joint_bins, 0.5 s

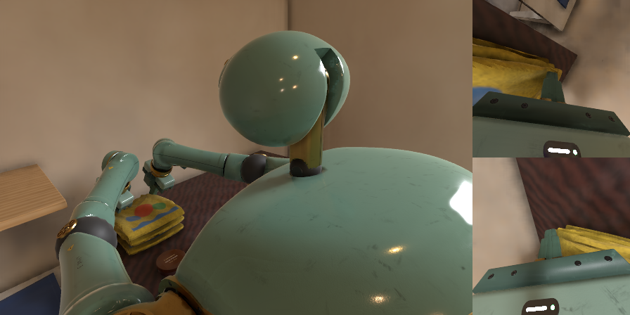R joints 86 4 -56 44 64 -83 -39, 765 -99 60, 57 6 -82, -82 -8 -57, 0. L joints 89 -4 -62 40 62 -93 -8, 743 62 65, 55 13 -83, 80 20 56, 0. Torso joints 274. Base. Camera -72 265 487, 69 -64 -35, -70 -72 -6

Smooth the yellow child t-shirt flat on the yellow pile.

128 127 128 128 127 128 129 0 127 129 128 129 128 128 128 0 128 128 128 128
